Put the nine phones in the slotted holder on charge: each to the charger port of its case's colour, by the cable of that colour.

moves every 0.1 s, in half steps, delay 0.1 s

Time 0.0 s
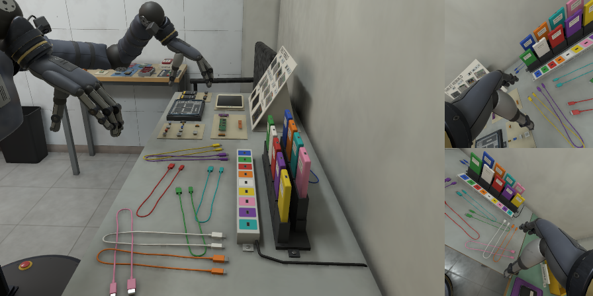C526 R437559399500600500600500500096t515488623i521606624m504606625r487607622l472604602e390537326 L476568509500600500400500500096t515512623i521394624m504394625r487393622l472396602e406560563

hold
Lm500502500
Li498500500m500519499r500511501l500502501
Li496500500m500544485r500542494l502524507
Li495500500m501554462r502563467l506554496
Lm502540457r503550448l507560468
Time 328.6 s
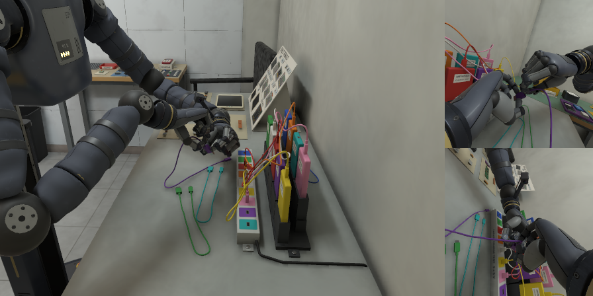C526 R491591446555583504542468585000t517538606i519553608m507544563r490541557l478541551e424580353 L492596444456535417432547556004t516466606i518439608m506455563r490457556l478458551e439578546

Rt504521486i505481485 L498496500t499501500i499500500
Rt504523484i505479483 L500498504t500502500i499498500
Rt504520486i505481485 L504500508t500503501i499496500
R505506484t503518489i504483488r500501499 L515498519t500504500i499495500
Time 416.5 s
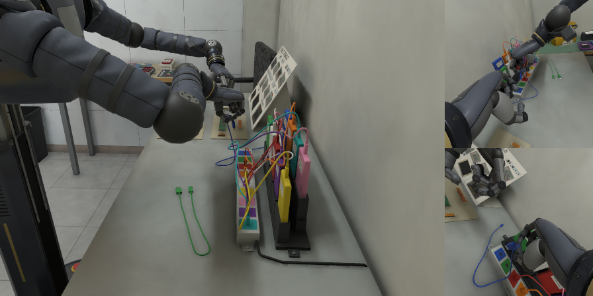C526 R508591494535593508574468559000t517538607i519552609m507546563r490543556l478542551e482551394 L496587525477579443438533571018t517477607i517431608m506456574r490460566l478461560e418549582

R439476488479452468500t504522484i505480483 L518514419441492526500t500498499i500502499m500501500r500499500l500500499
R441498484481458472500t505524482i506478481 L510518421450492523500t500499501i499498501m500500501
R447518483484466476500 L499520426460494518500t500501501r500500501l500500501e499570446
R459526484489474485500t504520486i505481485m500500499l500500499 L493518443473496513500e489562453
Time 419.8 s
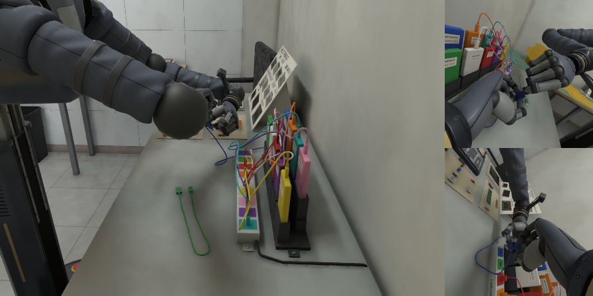C526 R492591490557582511531466589000t517538607i519552609m507545562r490544556l478542551e483547387 L490597489428537441442514580005t518468607i518440608m506456574r490459566l479461560e439567558

Rt502509494i502493494m500499503r500498502l501500501 Lt501489493i502512492m500500497r500500497l500500497
Rt501500498i500502498m500497505r500499504l501498505 Lt502484490i504518489l501500497
R498500500t501495499i499508499m500497509r500498508l501497506 Li504516491m500500497r500500497
Rt500493500i498509500m500499508r500499505l501498506 Lt502483491i504517491m500500497r500500497l501499498
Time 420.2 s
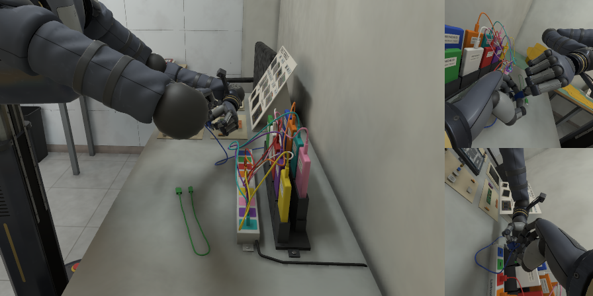C526 R492591490557582511531466589000t518537606i519555607m507542568r490542560l478540555e483547387 L490597489428537441442514580003t518467605i518442607m506456571r490459563l479461557e438567558

Rt500493500m500501506 Lm500500497l501500498
Rr500500502 Lm500500497r500500497l500500498
Rt500499500l500500502 Lm500500497l500500498
Ri500499500r500500502 Lm500500497r500500497l500500498
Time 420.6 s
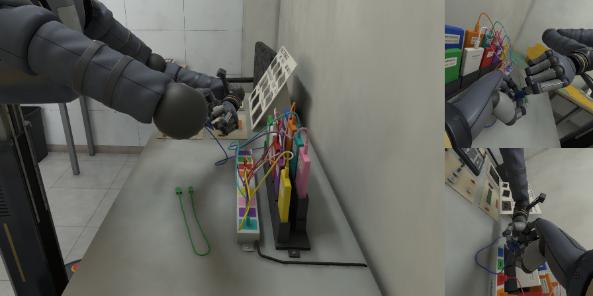C526 R491591490557582511531466589007t518531606i518562608m507543574r490541564l479539559e483547387 L490597489428537441442514580003t518467606i518442607m506456567r490460560l479460554e439567558

Rt500501501
Rt500501500r500499501 Lt502483490m500500497r500499498l500499498
L500498500496494496500
L500496500493486491500
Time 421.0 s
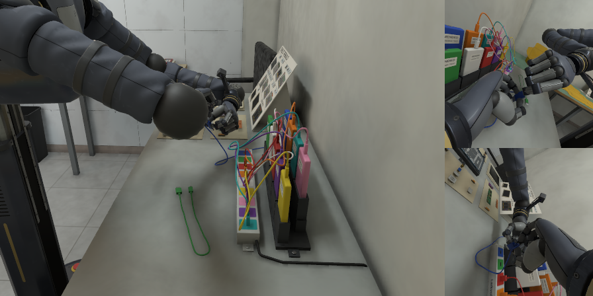C526 R491591490557582511531466589005t518532606i518561608m507543574r490540566l479539560e483547387 L490597489430538440440515579003t518467606i518442607m506456564r491459557l479459552e438567559

L500496500489480487500m500499499r499499499l500499499
L500496500488478483500e458508520
L500496500488476483500
L502496500488474483500r500499499
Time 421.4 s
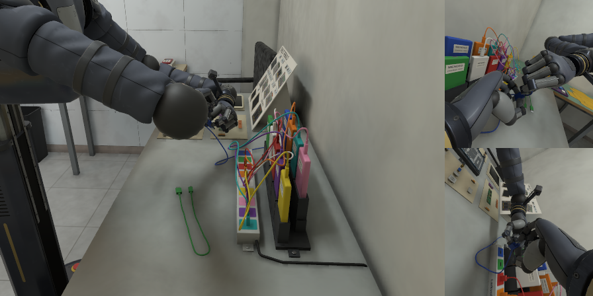C526 R491591490557582511531466589005t517532606i518561608m507543574r490540566l479539560e483547387 L491596489445539427431529567003t518467606i518442608m506455563r490458556l478458551e429569562

L500496500486474483500
L500496500486474483500
L500496498489480487500
L500496498491486491500
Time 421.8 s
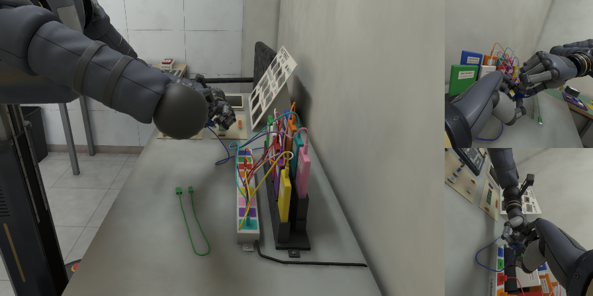C526 R491591490557582511531466589005t517532606i518561608m507543574r490540566l479539560e483547387 L492596488463537415425543551003t517467606i518442608m506455563r490457556l478458551e420573563

L500498498495492493500
hold
Rt501500501
hold
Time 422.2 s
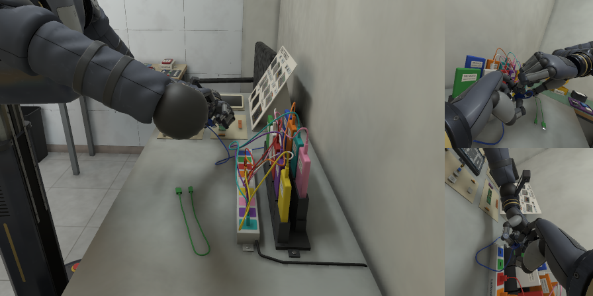C526 R491591490557582511531466589005t517532606i518561608m507543574r490540566l479539560e483547387 L492595488467536413425546547003t517467606i518442608m506455563r490457556l478458551e418574563

hold
R500502502t500504500i500495500
Rt500505500
R500502502i501495500
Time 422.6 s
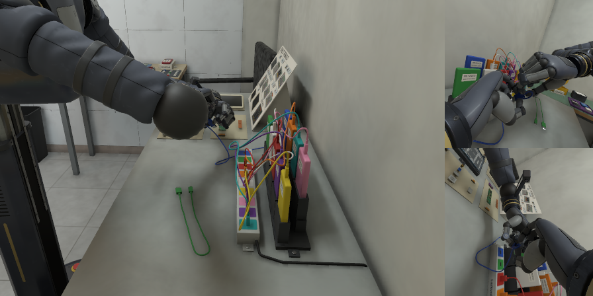C526 R492592490557582511531466589001t517534607i518558608m507543574r490540566l479539560e483548387 L492595488467536413425546547003t517467606i518442608m506455563r490457556l478458551e418574563

Rt500503499i501495499
Rt500500499i500495499
Rt500497499i500495499
Rt501504498i501496498l500500499
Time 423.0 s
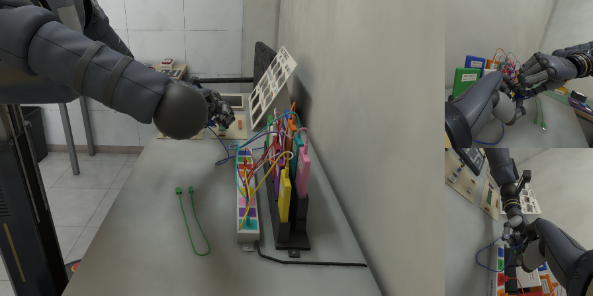C526 R491592490557582511531466589000t517534607i519553608m507543574r490540566l479539560e483548387 L492595488467536413425546547003t517467606i518442608m506455563r490457556l478458551e418574563

Rt503515492i503488492m500500498r500501498l500501498
Rt504523485i505482485m500500497r500500497l501500497
Rt504525483i505479483m500500497l501501497
Rt504522486i505480485m500500497r500500497
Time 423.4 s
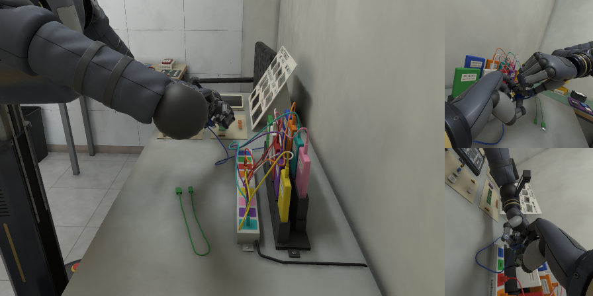C526 R492592490557582511531466589000t517537606i519553608m507544571r491540563l479539557e483548387 L492595488467536413425546547003t517466606i518442608m506455563r490457556l478458551e418574563

R498502500t503518489i504483488m500500497r500500497l501500498
Rt502514492i503486491m500500497l500500498
Ri503487491m500500497r500500497l500500498
Rt502516491i503485490m500500497l500500498
Rt503518489i504483488m500500497r499501497l500501498 Lt502491496i502509495
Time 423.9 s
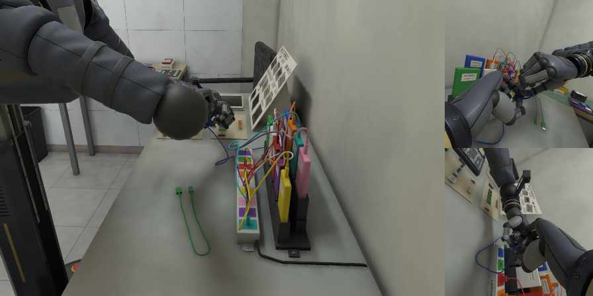C526 R491592490557582511531466589000t517537606i519553608m507544566r491540559l479540554e483548387 L492595488467536413425546547003t517466606i518442608m506455563r490457556l478458551e418574563

Rt503520487i504481486m500500497l500501498 Lt501500500i500501500
Rt504522485i505479483m500501498 Lt500502500i500499500
Rt504524483i506477481r500501499l500501499 Lt500503500i500498499
R500500500m500501499l500501499 Lt500504499i500497499
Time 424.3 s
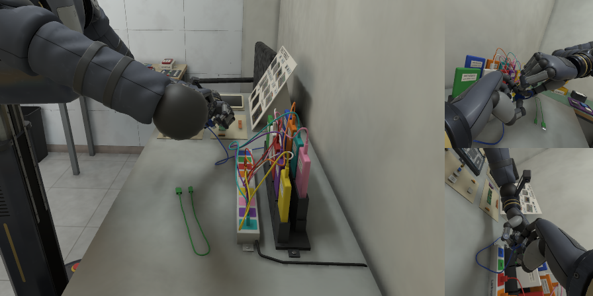C526 R491592490557582511531466589000t517537606i519553608m507544563r490541557l478541552e483548387 L492595488467536413425546547006t517469606i518440608m506455563r490457556l478458551e418574563

Rt503521486i505480484r500501499l500501499 L500500500t500507500i499491499m500501503r500501502l500501501
Rt503517489i504483487m500501498r500501498l500501498 Lt499516501i498484500m500500506r500503503l501503503
Rt502513492i503487491 Lt497518509i497479509m500500506r500502506l501502505
Rt502513493r500501499 Lt498516513i498485512m500500506r500501504
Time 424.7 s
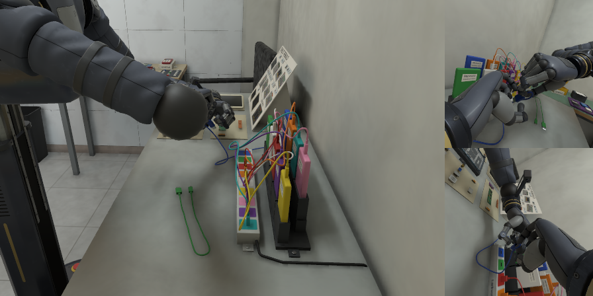C526 R491592490557582511531466589000t517537606i519553609m507546561r490542555l478542550e483548387 L492595488467536413425546547030t516484609i516423611m506456568r490460559l479461554e418574563

Rm500500501l500500501 Lm500501505l500500502
Lt499504505i500496504m500501504r500500502l500500502
Lt499501502r500500502
Lt501501501i500498501r500500502
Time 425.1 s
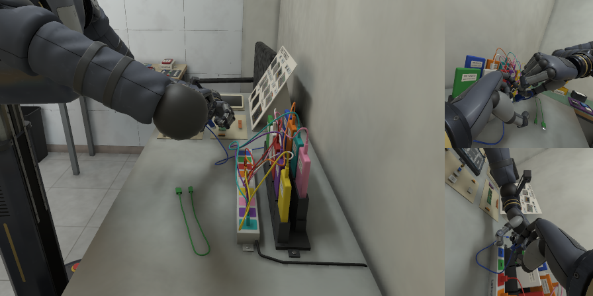C526 R491592490557582511531466589000t517537607i519553609m507546562r490543555l478543551e483548387 L492595488467536413425546547043t514493620i515413620m506457574r490460563l478461557e418574563

L498498500r500500502l500500502
L500498502r500500502
L504500504r500500502
L510498517l501500501
L519494534
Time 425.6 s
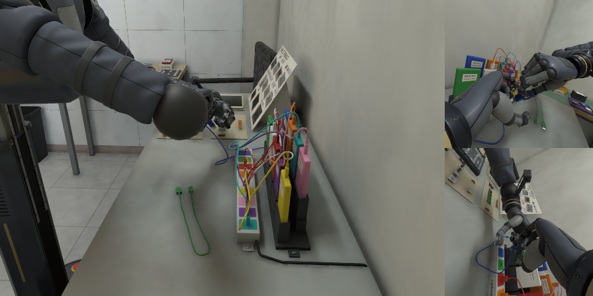C526 R491592490557582511531466589000t517537607i519553609m507546562r490543555l478543551e483548387 L493595489467536413425546547044t515494621i515413621m506457574r490460566l478461559e418574563

R508506503500502500500 L527492551
R521516510502506502500 L533492557
R531522515505516511500e496512520 L534488564508500497500e529474515
R533524515508530519500e493522529 L534486566519502492500e530462525
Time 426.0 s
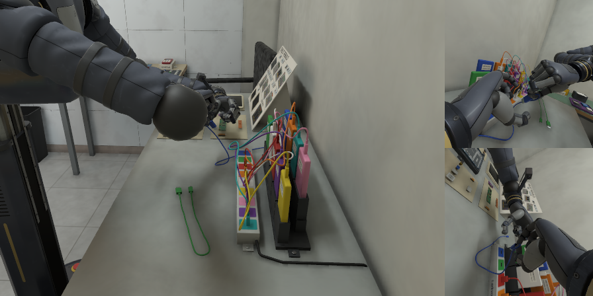C526 R494594492556582510535466587000t517537607i519553609m507546562r490543555l478543551e482549389 L499594499468537413425546547044t515494621i515413621m506457574r490460566l479461559e423570564

R533522513512542525500e486532537 L523482573532504485500
R531518513513550527500t502514492i503486491r500500501l501499500e484536541 L508480579544506480500
R531516511515552528500t502513493i503487492e482534542 L494478582552508477500
R529516509515552530500t502514492i503486491e482532542 L480482576555508475500
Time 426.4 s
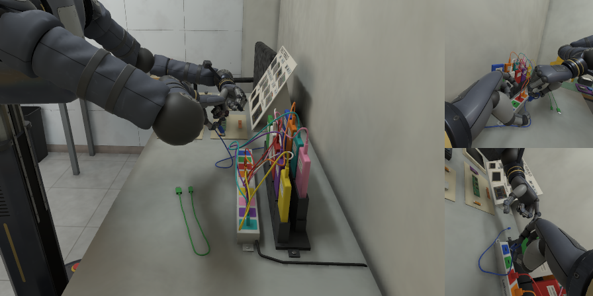C526 R501599494541591502566468568000t517537607i519553609m507546562r490543555l478542551e479556397 L503591516471562427432540561044t515494621i515413621m506457574r490460566l479461559e425559574

R529516507515552530500i503487491e482526540 L471486570555508473500
R532516505515552530500t502513493 L466486565557508473500
R534516501515552530500 L463486567557508475500
R536516500513552529500 L461488569555508475500
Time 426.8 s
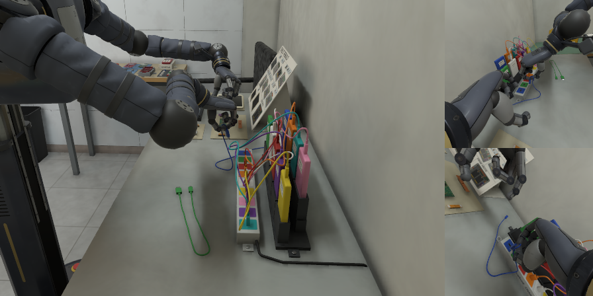C526 R507603496520598501592481534000t517537607i519552609m507546562r490543556l478542551e475562406 L497589532482590460442523578044t515494621i515413621m506457574r490460566l479461559e415544585

R536516498512546525500 L463490569548508477500
R534518497510538521500e497498526 L466490565540506482500
R534520497509526515500e509484515 L470492555531504487500
R534520497e517474508 L478494540521502490500
